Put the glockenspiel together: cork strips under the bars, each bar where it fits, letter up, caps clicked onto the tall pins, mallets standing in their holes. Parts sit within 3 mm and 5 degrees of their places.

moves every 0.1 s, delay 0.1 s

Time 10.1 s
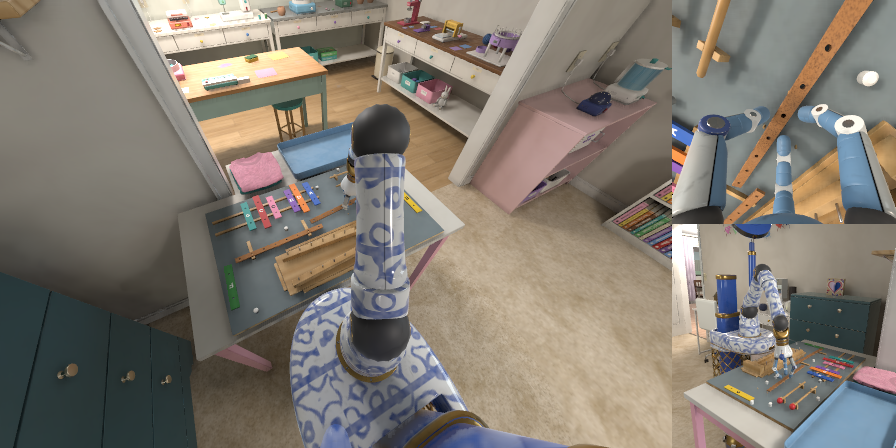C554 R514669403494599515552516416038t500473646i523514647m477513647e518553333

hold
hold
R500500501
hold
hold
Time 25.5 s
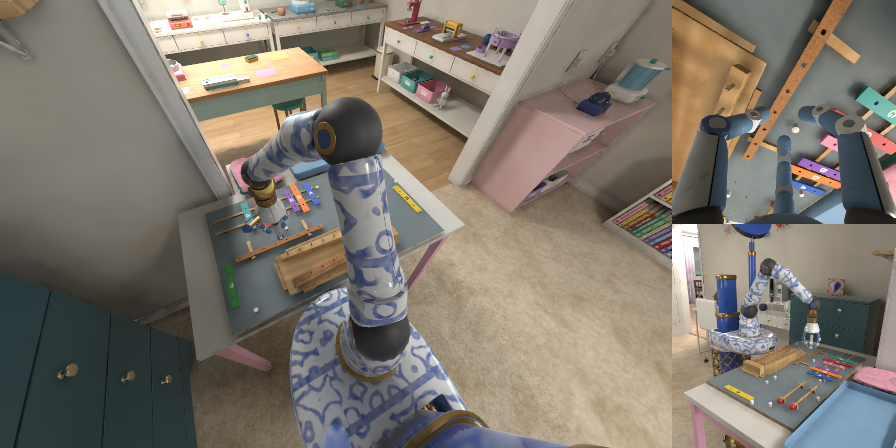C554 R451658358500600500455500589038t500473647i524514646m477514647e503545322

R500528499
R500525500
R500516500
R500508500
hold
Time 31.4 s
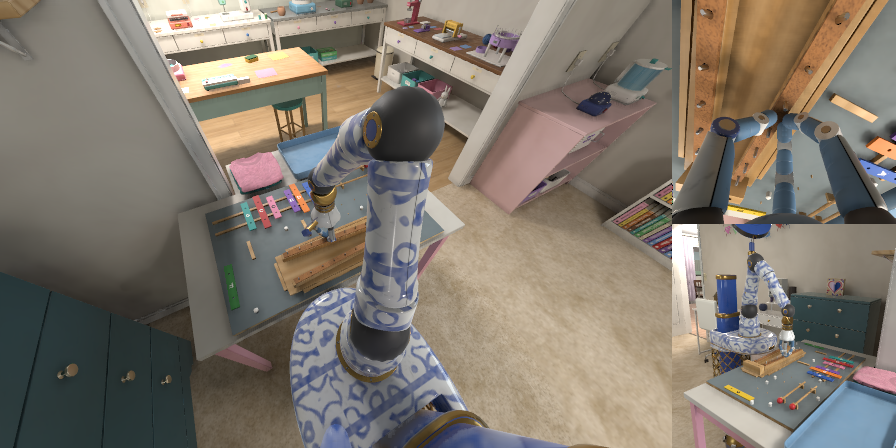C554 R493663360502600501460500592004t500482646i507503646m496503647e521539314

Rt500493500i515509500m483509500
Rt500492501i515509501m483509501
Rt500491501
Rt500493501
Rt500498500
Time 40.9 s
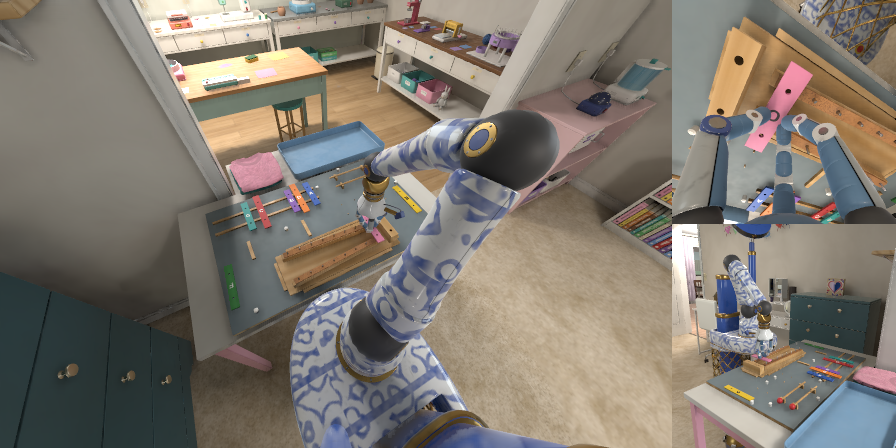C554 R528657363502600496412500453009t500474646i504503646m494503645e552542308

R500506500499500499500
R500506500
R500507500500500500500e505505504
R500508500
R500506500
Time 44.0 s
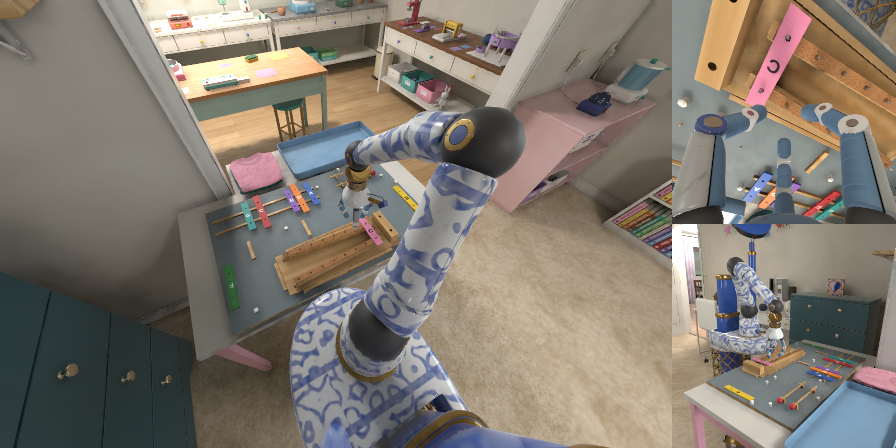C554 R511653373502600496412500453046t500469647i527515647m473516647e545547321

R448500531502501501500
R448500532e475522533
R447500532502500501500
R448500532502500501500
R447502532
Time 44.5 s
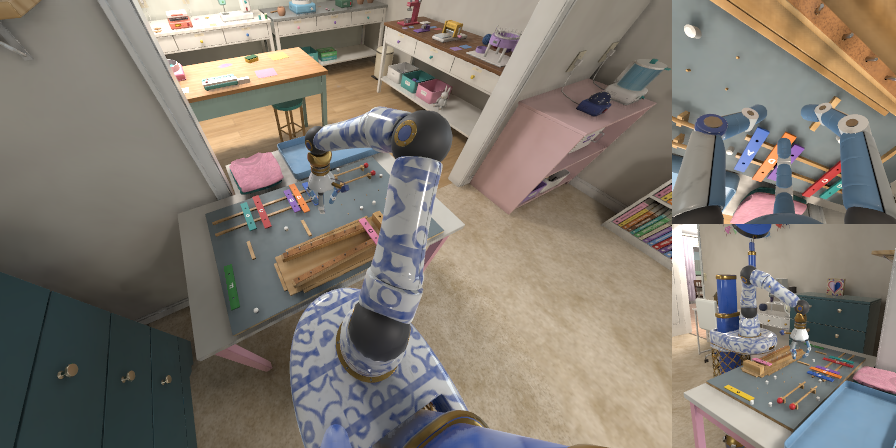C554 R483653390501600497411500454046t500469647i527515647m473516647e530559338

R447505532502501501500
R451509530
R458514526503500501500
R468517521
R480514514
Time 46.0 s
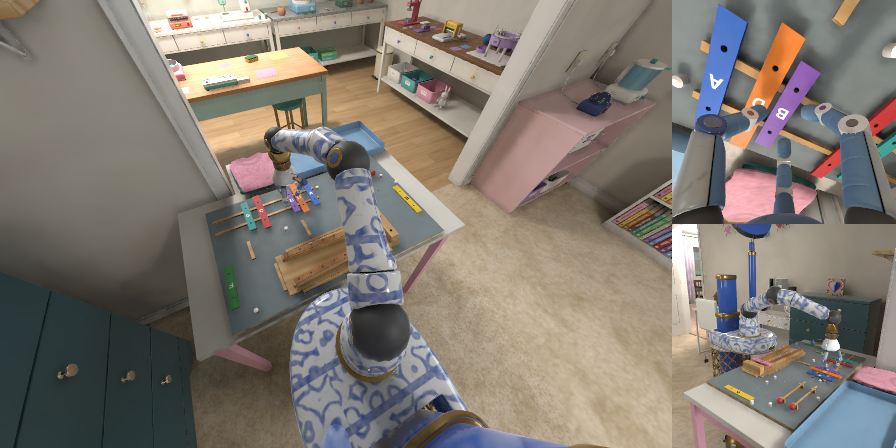C554 R454667407500600500411500455046t500469647i527515647m473516647e506581350

R500510499e504507503
R500506500500500501500e502503502
hold
Rt500498501
R499506499
R497506498t500497501
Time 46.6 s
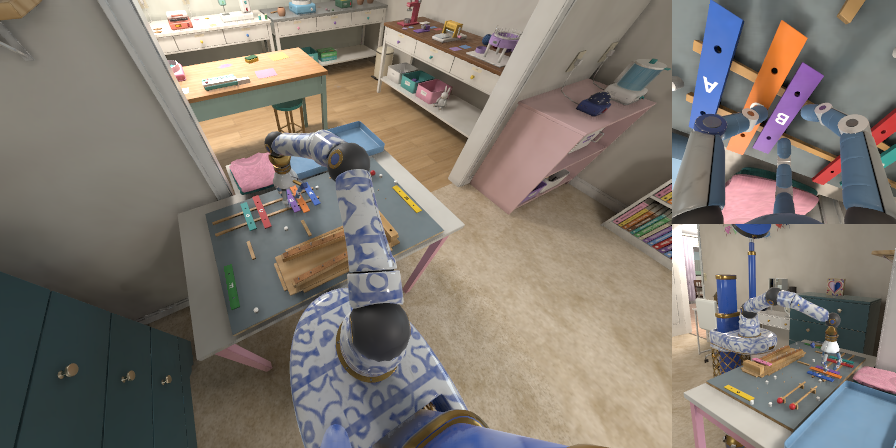C554 R454668407501600501410501456045t500470646i527515647m473516647e506581351

R495505497
R493505497t500498502
R493506496
R494506497t500502501
Rt500505500
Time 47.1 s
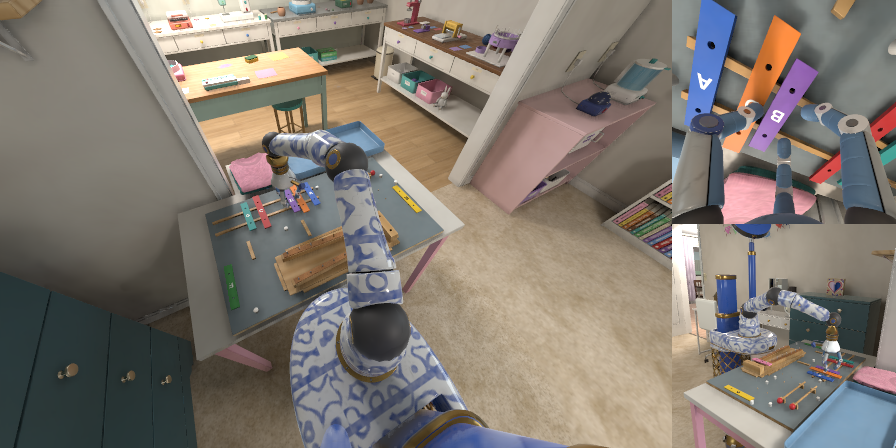C554 R452668407501600502410502456050t500463648i527515647m473516647e505581350

Rt500507499
Rt500508499
Rt500508499
Rt500508499
Rt500508499
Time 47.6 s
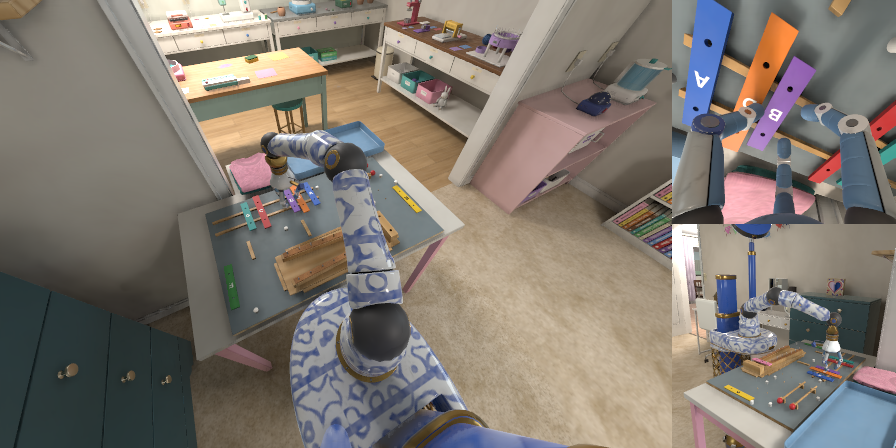C554 R451668406502600502410502456048t500466647i527515647m473516647e505581350

hold
R498505498t500506499
R499502499t500502500
hold
Rt500500501
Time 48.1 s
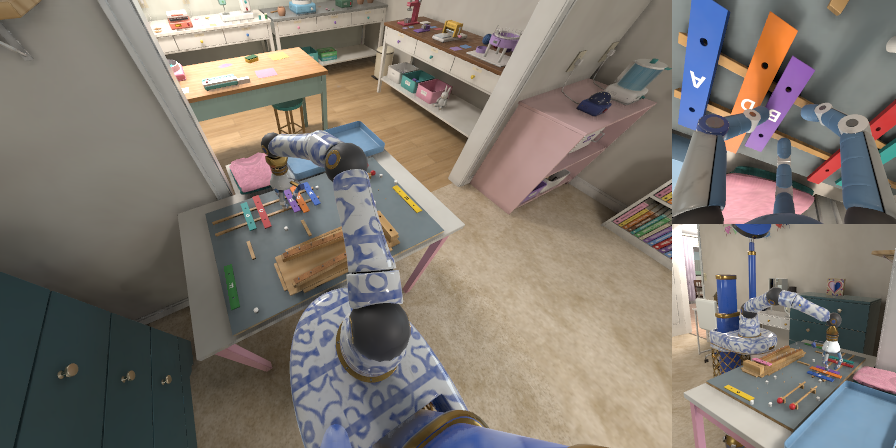C554 R451668406501600501410501455044t500472646i527515647m473516647e505581350

Rt500499500
hold
Rt500505500i495497500m504497500
Rt500504501
Rm504497500
Rt500499500i495497500m504498500
Ri495497500m504498500
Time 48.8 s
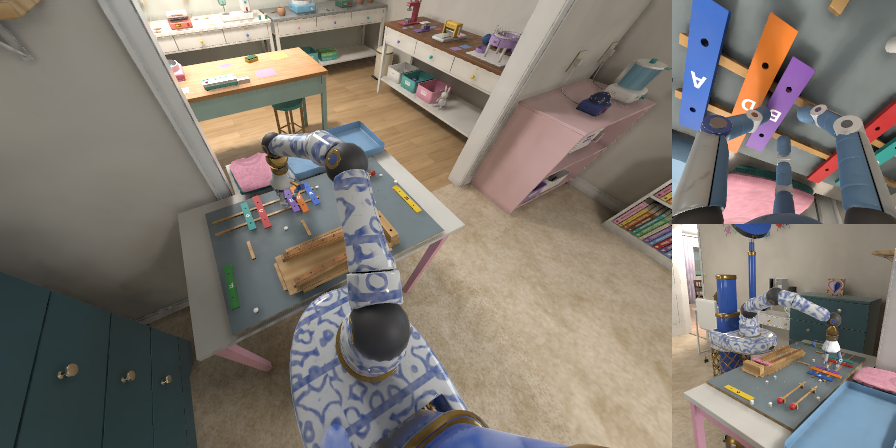C554 R451668406500600501410501455036t500474647i522513647m477513647e505581350

Rm504498500
Ri495497500m504498500
Ri495497500m504498500
Rt500499500i495497500m504498500
Ri495497500m504497500
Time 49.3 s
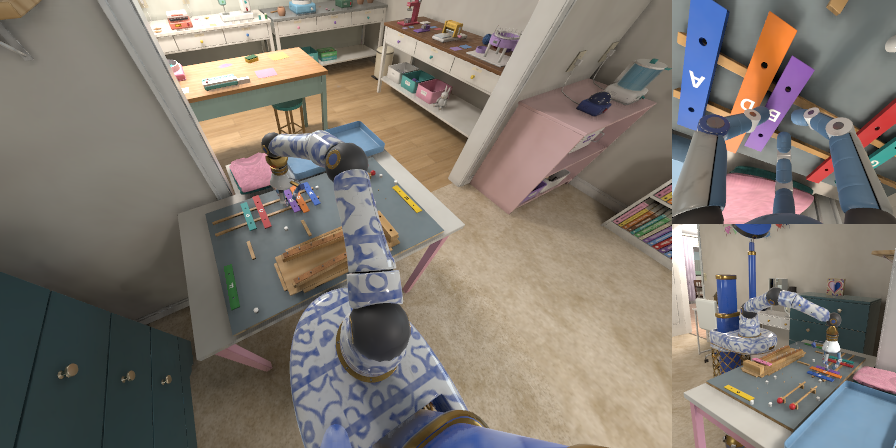C554 R451668406500600501410500455028t500473646i515509647m482510647e505581350

Ri495497500m504497500
Rt500499501i495497500m504497500
R499502500t500498501i495497500m505498500
Ri495497500m505498500
Ri495497500m505498500
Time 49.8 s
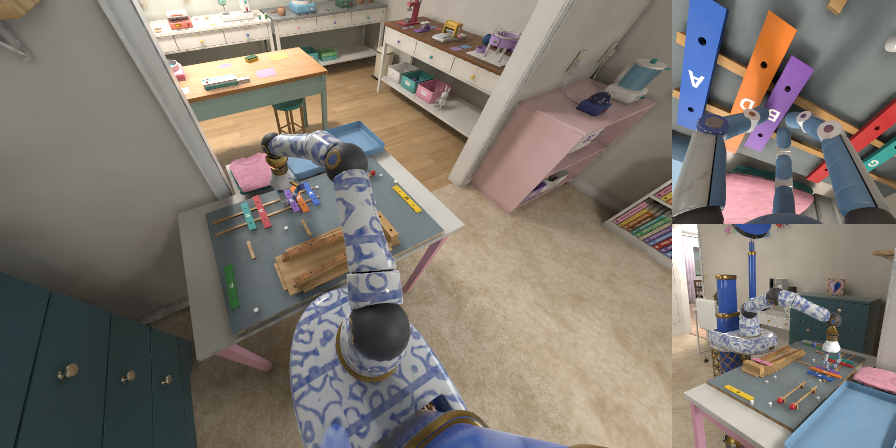C554 R451668406500600501410500455017t500472646i508504647m489506647e505582350

Rm505497500
Rm505497500
Ri498499499m505497499
Rt500506498i489495493m509495494
Rt500516495i478489484m520489485
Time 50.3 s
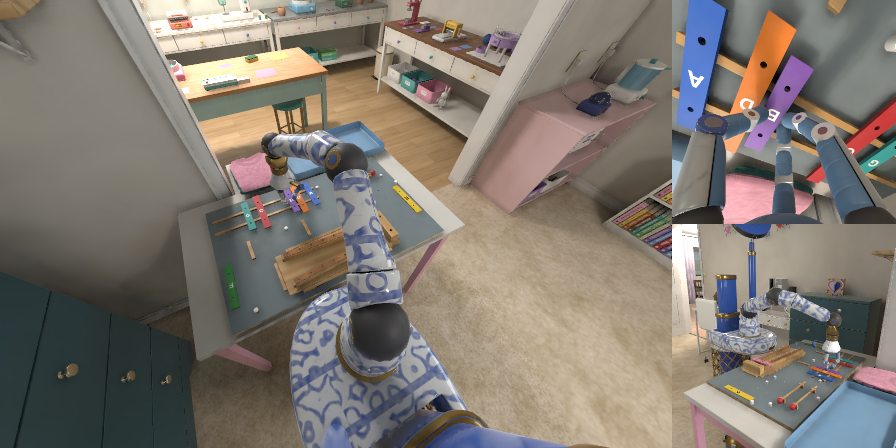C554 R451668406500600501410500456011t500472646i506501647m493503647e505582350

Rt500525489i468483472m529484474
Rt500527487i466482468m531484471
hold
Rm530484472
R500501500
R500500500
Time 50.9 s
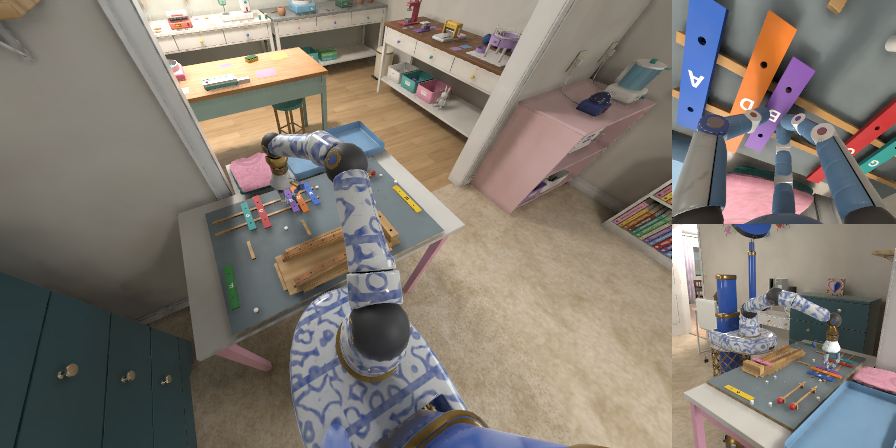C554 R451668406500600500410500455009t500473646i504502647m495502646e505582350

R500495500
R500488499
R503479498
R507471495
R519472487
R535479476
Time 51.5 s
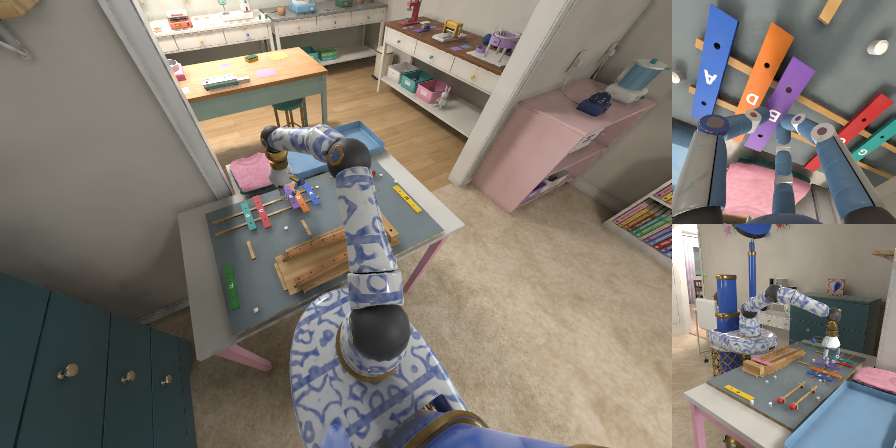C554 R453659404499600501410500455009t500473646i504502647m494502646e510573347

R546488468
R551494464e544466476
R553498463e542470474
R552499464498500499500
R552499463
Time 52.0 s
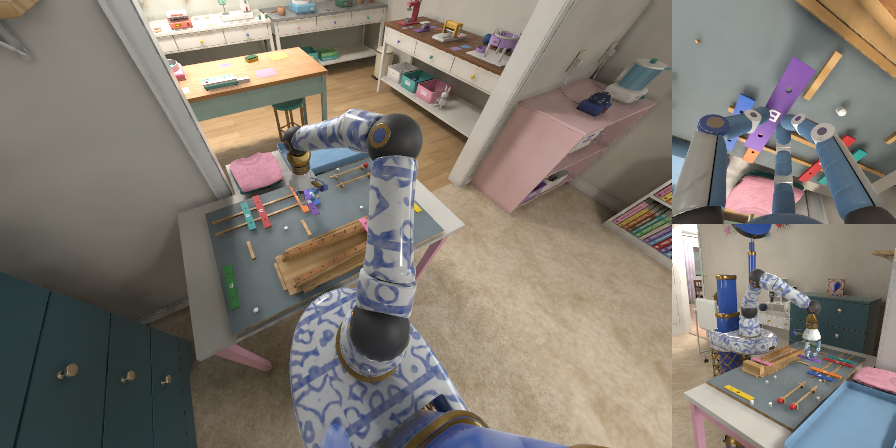C554 R477654387499600501410500456009t500473646i504502647m495502646e531555334

R553500463
R553500463
R553501463
R550501465e521483463
R546502468498499499500
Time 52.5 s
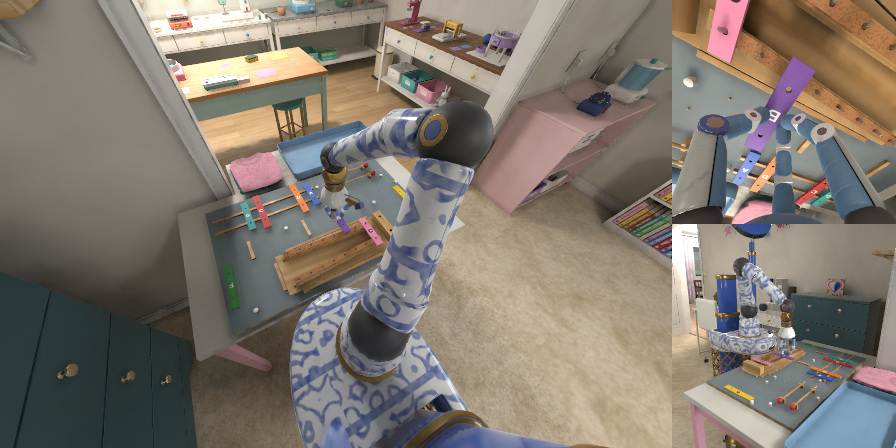C554 R502655370500600500410500456009t500473646i504502647m495502646e542544318

R537502474
R525502482
R514502490
R506501496
hold
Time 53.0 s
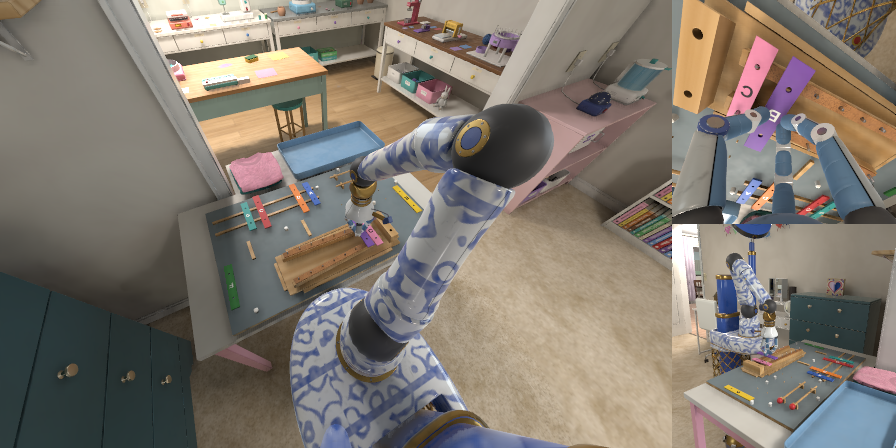C554 R519656358500600499411500455009t500473646i504502647m495502646e548539305

hold
R499504500501500501500
R498508500502499501500
R498509500
R499508500
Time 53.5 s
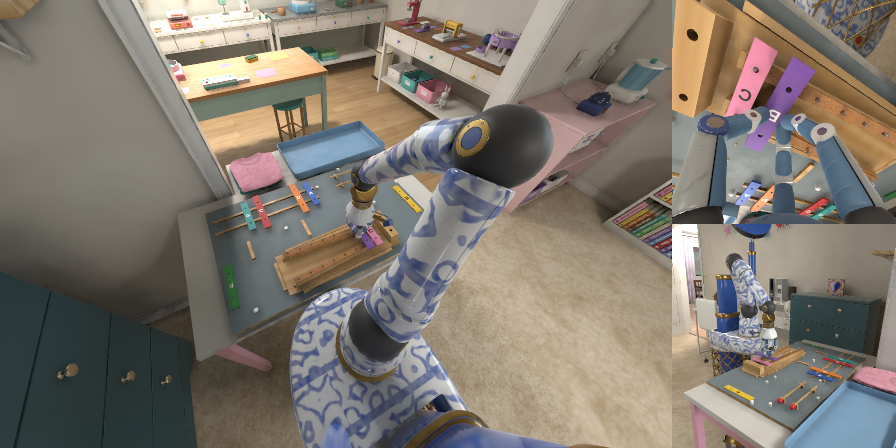C554 R518658358500600501411500454009t500473646i504502647m495502646e548540306

R500508499
R500508499
R500505500
R500502500501500500500
hold
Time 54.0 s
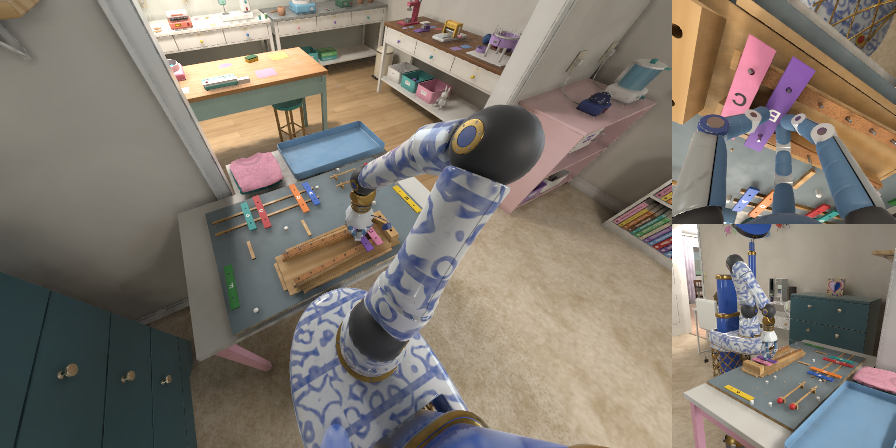C554 R518662358500600501411500454009t500473646i504502647m495502646e548541309

R500500500
Ri468482469
Rt500520492i479488481m520489483
R500501500t500507498i502501495m498502496
Rt500498501i519511500m482511501
Rt500496501i521512501m480512502
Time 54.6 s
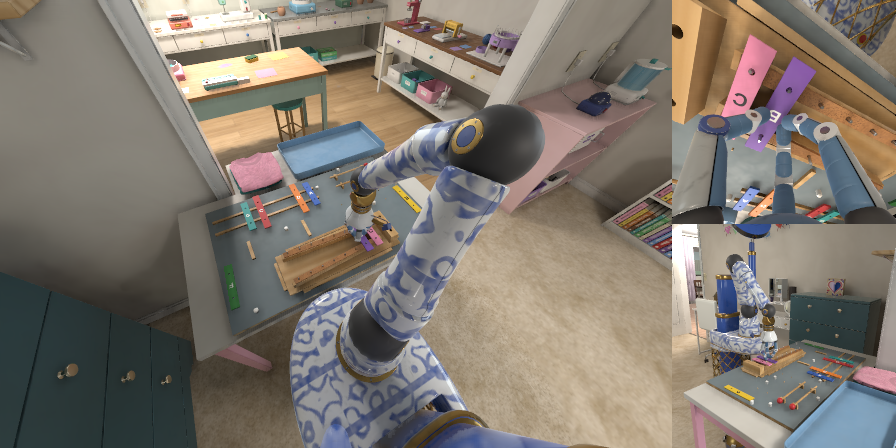C554 R519662358500600501411501454014t500475645i507505644m491505644e548541309

Ri519511503m483510503
Rt500495501i510506501
Rt500495502i503502500
Rt500495502
Rt500495502
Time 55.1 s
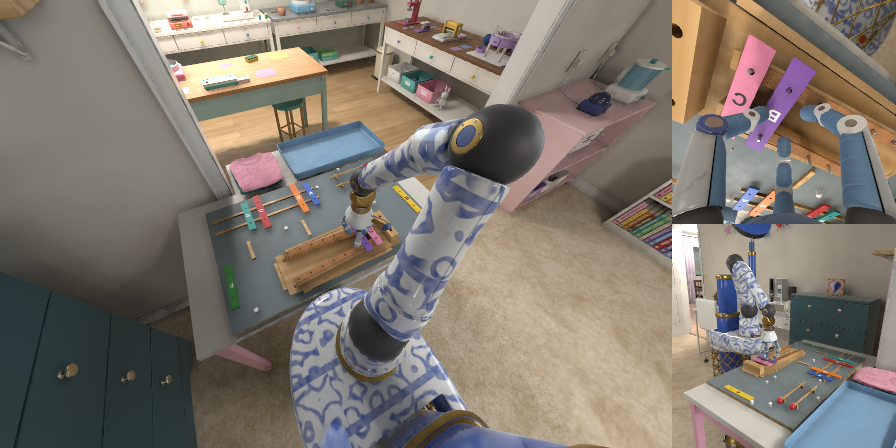C554 R518662358500600501411501454042t500472646i526515647m474515647e548541309

R500500501
Rt500495502
hold
Rt500498500
hold
R500499500t500499499i501501500m499501500
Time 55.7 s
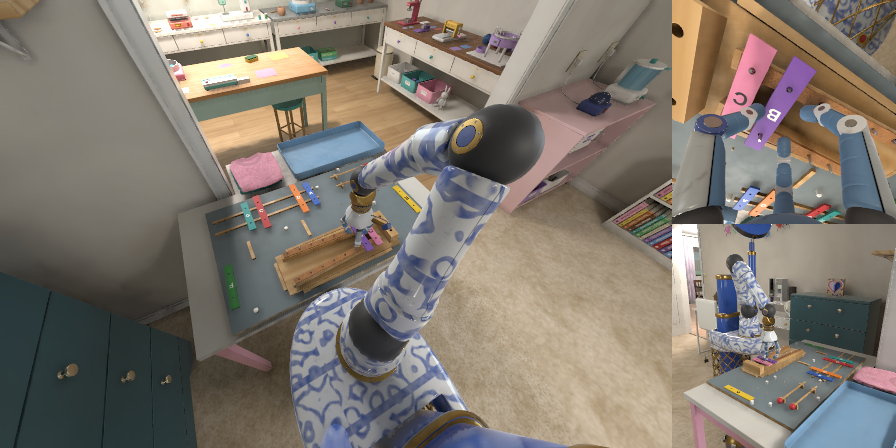C554 R518661358500600501411500454045t500467648i525515647m474515647e548541309

R500492500
R497485503t500501500
R488482515t500502500i501500500
R478483530
R469489542
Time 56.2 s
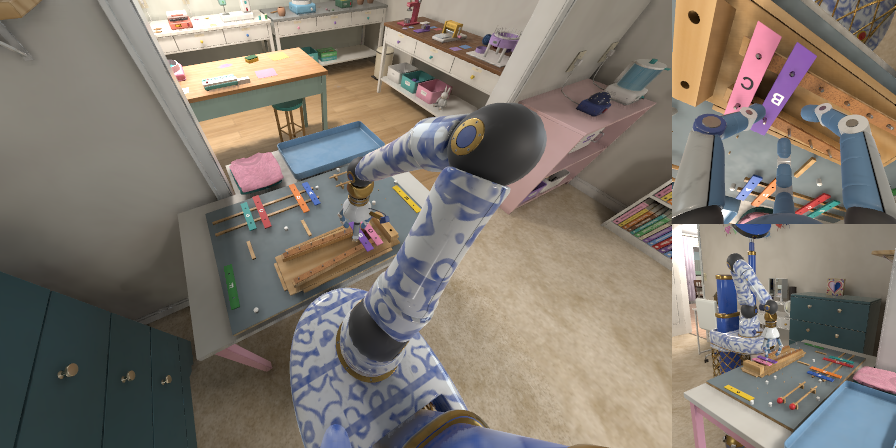C554 R515655363500600501411500454047t500468647i527516647m473516647e547540307

R465495547e494523542
R462499549500500500500
R462500550
R461500550
R462501550501501500500
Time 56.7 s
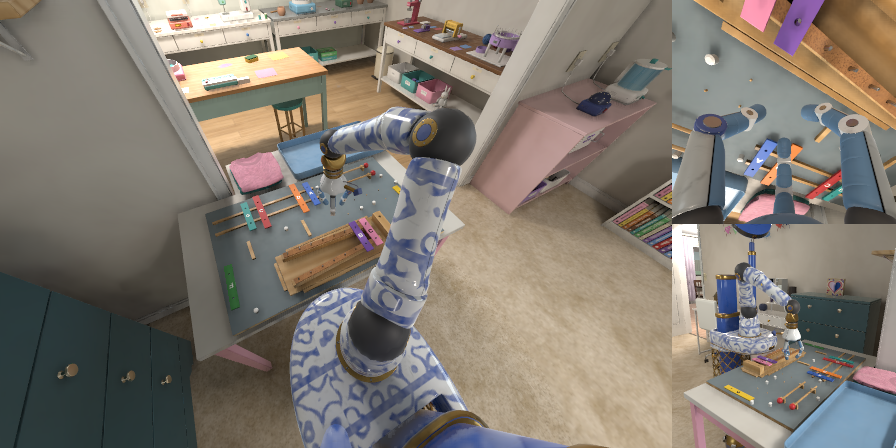C554 R496653387500600500411500454046t500468647i527515647m473516647e541552328

R462503551
R464506548501500500500
R467512543
R472517537
R480517527
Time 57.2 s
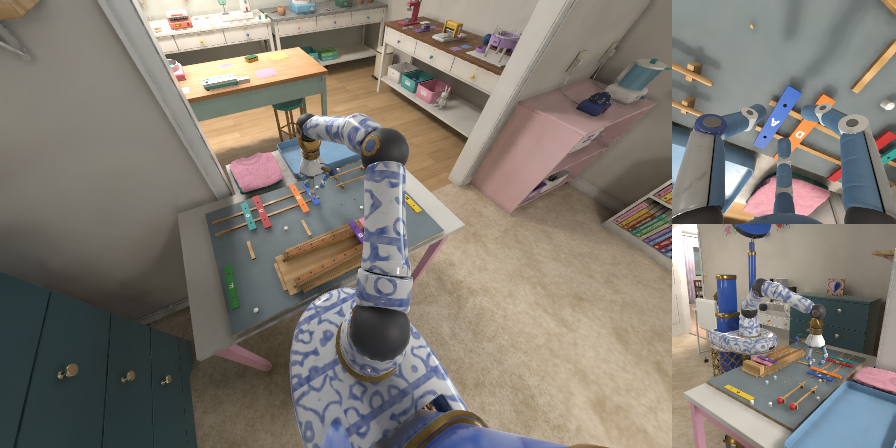C554 R477658413500600499411500455046t500468647i527515647m473516647e521575349

R488512517
R495506508
hold
hold
hold
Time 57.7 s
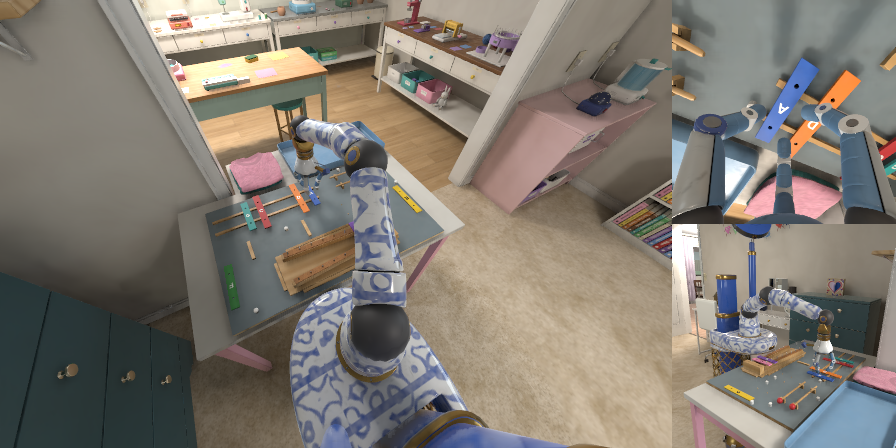C554 R473661417500600500411500455046t500468647i527515647m473516647e516580351

hold
R499509500500501500500e502507503
R498517499
R498521499
R499517500
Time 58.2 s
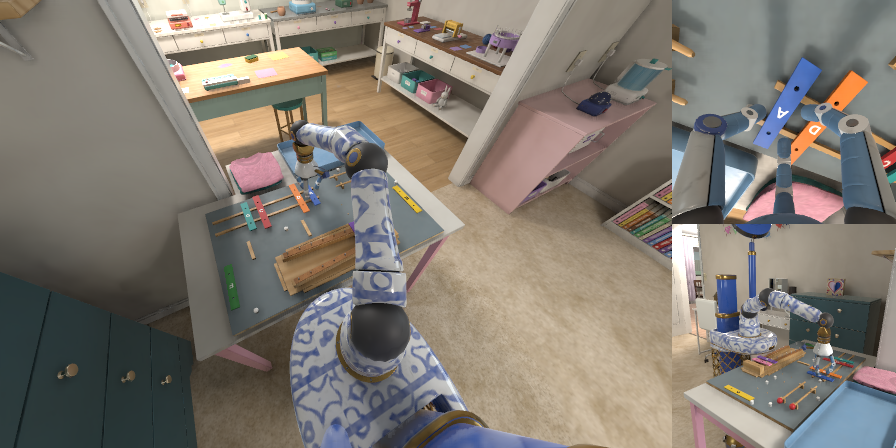C554 R473667417500600500411500455046t500468647i527515647m473516647e517583352

R500510500
hold
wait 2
Rt500506499i496498500m504498500
hold
Rt500506500
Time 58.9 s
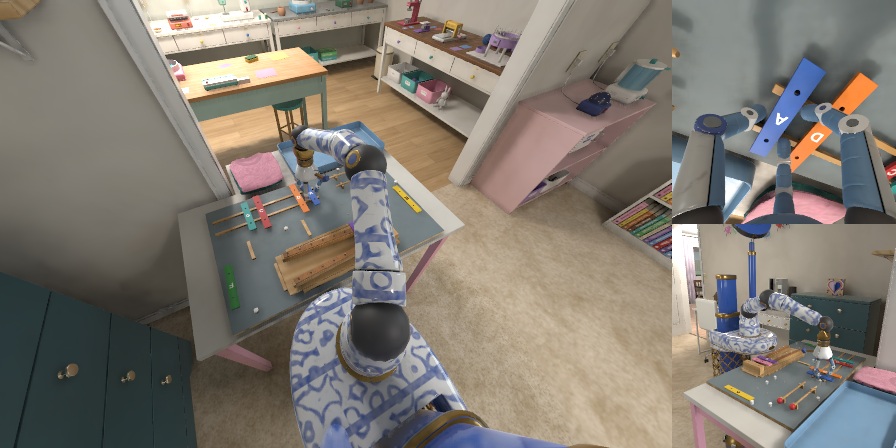C554 R472669417500600500411500455044t500471647i526515646m473515647e516584353

Rt500505500i496498500m505497500
Rt500504500i496498500
Rt500499500i496498500m505497500
Ri496497500m506497500
Ri496497500
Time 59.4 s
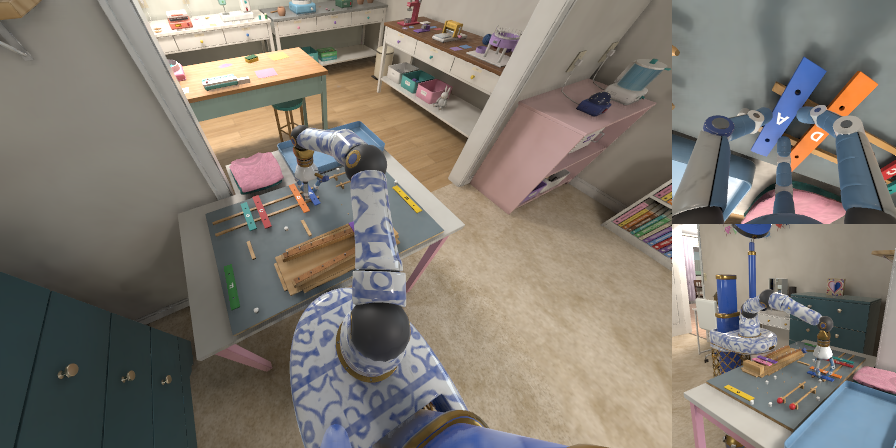C554 R472669417500600501411500455036t500475647i521512647m475514647e517584353

Ri496497500m506496499
Ri495497500m507496499
Ri495497500
Ri495497500m507496499
Ri495497500m506497500
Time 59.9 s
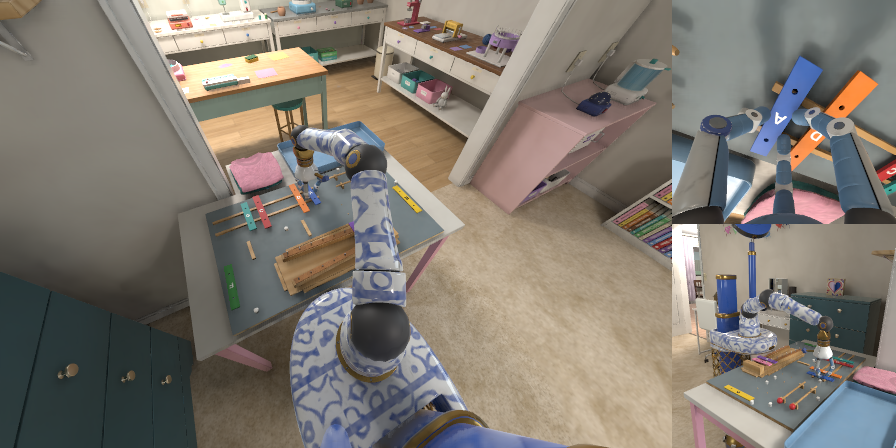C554 R472669417500600501411500455029t500473647i515510647m480512647e517584353

Ri495496500m505496500
Ri494495499m506496499
Ri494495499m506495499
Ri493494499m506495499
Ri493494498m506496499
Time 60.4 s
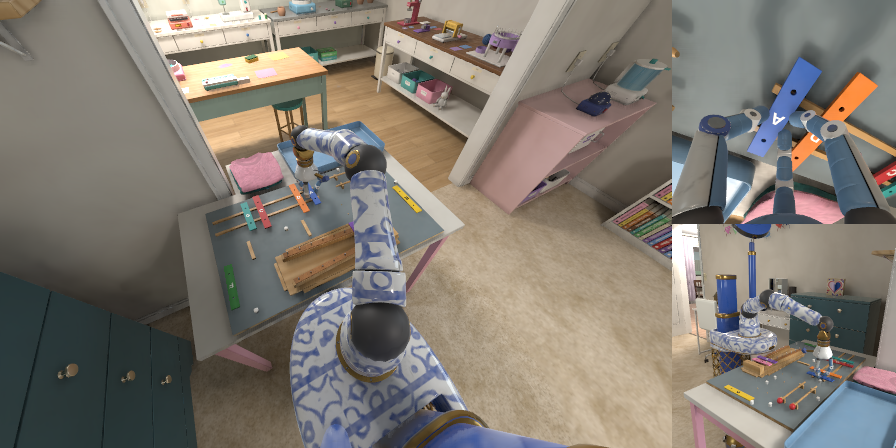C554 R472669417500600500411500455024t500472647i512509648m486509647e516584353

Ri493494498m506496499
Rt500502499i494494498m506495499
Rm506495499
Rm506495499
Rt500508498i491491494m508494495
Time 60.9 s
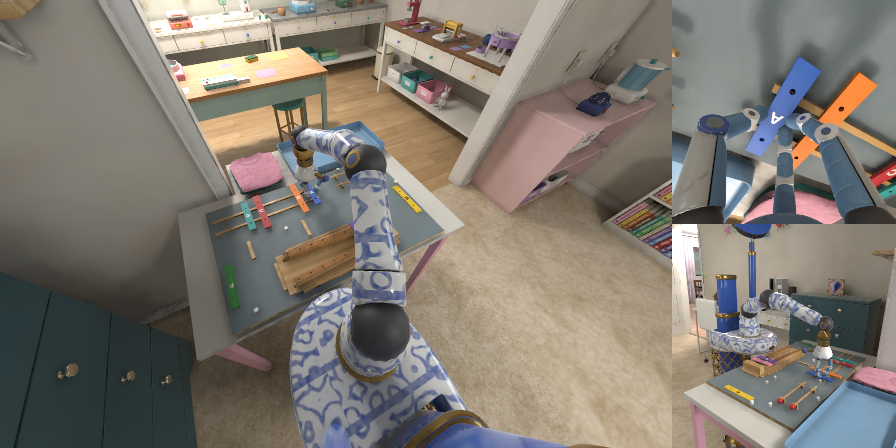C554 R472669417500600500411500455017t500470647i507507649m492507648e516584353

Ri490491493m508494494
Rm507494494
hold
R501501501
R501500501
R501495500
R500488500
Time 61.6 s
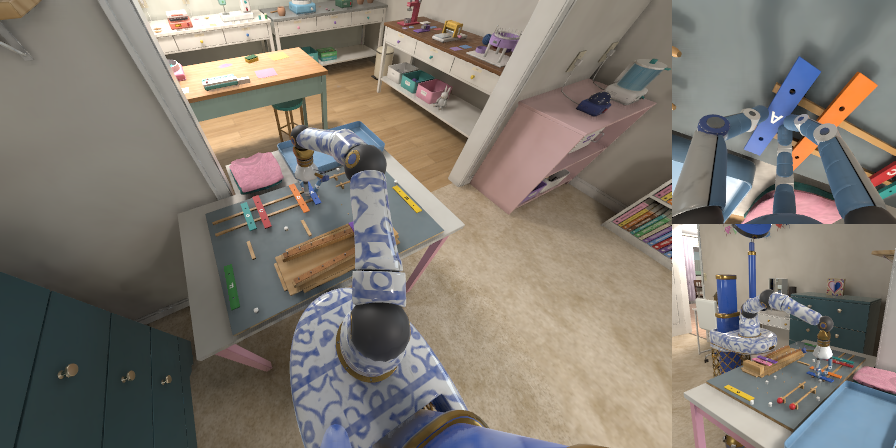C554 R472669417500600500411500455014t500472647i505505647m493505646e516584353

R502479497t500506498i491494495m508496496
R505470491i490494493m509496495
R513470479t500508497i489493493m510495494
R522478462499500500500t500509497i488493492m511494494
R530487449t500510496i487492491m512494492
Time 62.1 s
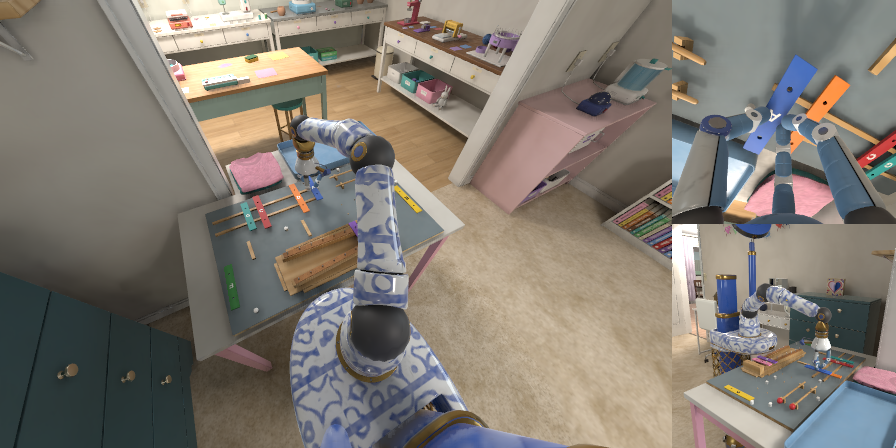C554 R476657411500600501411500455010t500474647i504503647m493503646e524570346

R533494443t500511496i486491491m513493492e537459466
R534498441i485491489m514493491e533463463
R534499442t500513495i484490489m515492491e527466461
R534499441i483490488m516492490
R533500441t500514494i482489487m517491489
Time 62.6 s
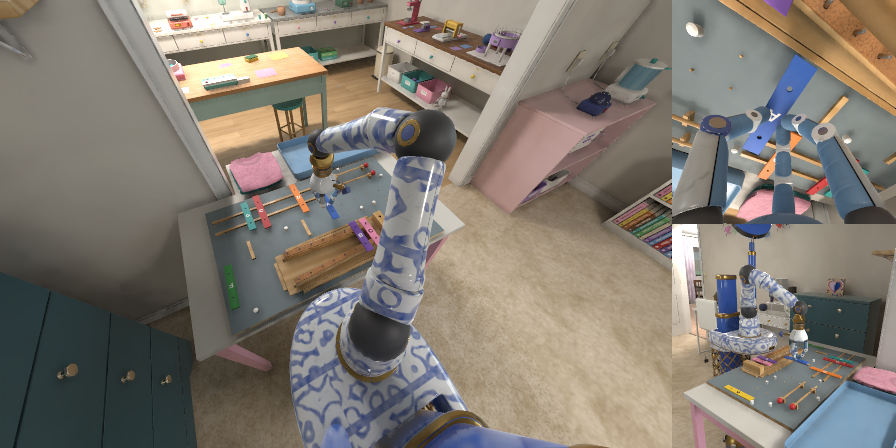C554 R493654382500600501410500455010t500474647i504503647m493503646e540549325

R532501445t500515494i481489486m518491488
R530502449498499500500t500516493i480488485m519490487
R525503458t500517493i479488484m520490486
R517503471t500518492i478487483m521489485
R509502483t500519492i477487482m522489484
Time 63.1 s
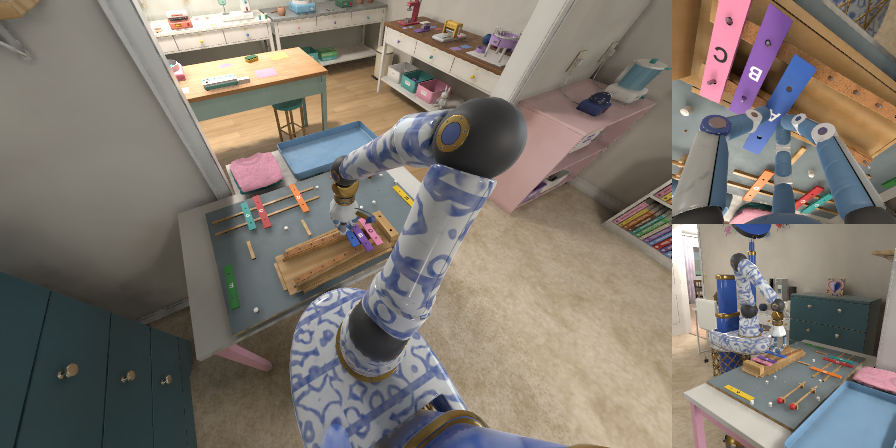C554 R508655356500600500411500455009t500474647i504502647m494503646e542538306

Rt500520491i476486481m522488483
R501500498i476486480m523488482
Rt500521490i475485479m524487481
Rt500522490i474485478m525487480
R500501500499500499500t500523489i473484477m526486479
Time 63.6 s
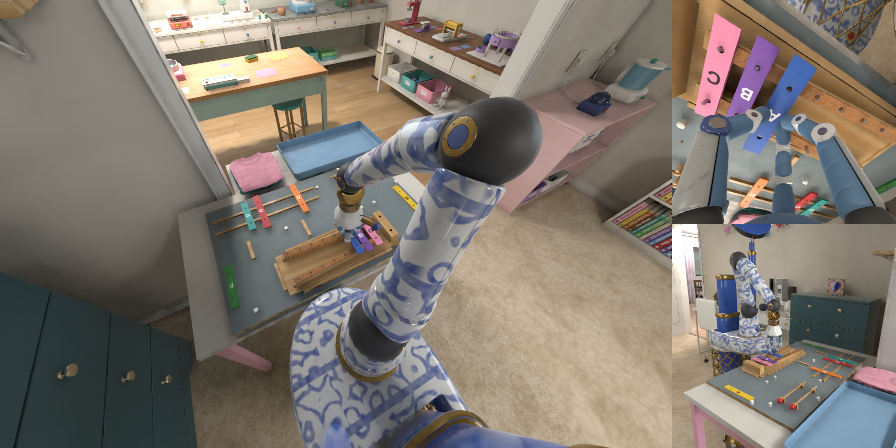C554 R510656353500600499411500455009t500474647i504502647m494503646e542537304

R499505499499499499500i472484476m527486478
R499508499499499499500t500524488i472483474m527485477
R499508499t500525487i471483473m528485476
R500508500t500526487i470482472m529484475
R500508500i469482471m530484474
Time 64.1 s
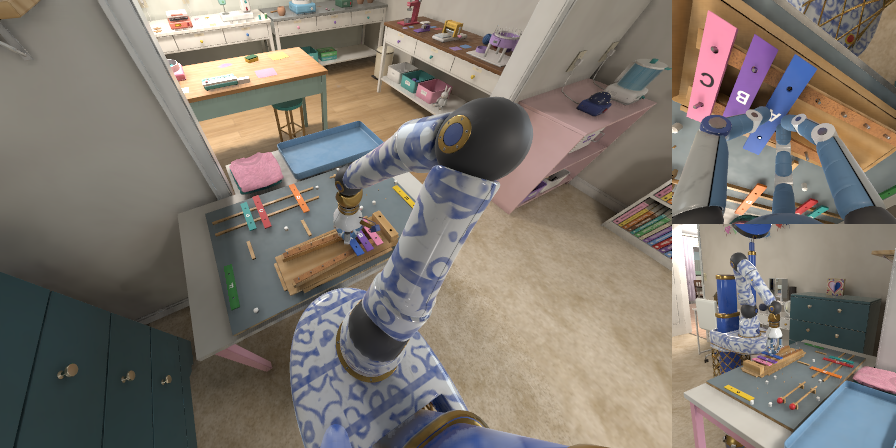C554 R509659353501600498411500454009t500474646i504503647m494503646e543539308

R500507500t500527486i469481470m530483473
Rm530483472
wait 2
R500500500i469482470m530483473
Rt500520490i480488481m520489483
Rt500507497i503501495m499501496
